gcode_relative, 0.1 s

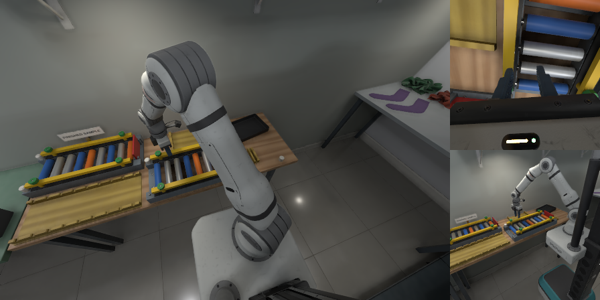R 518 273 137, 0 0 -100, -97 -26 0, 37. Base. Camera -5 130 740, 59 -17 -79, -28 -96 0

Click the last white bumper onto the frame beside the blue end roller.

G91 G1 X-4.7 Y-23.1 Z0.1 A0.0 B0.0 C1.0 S37.4
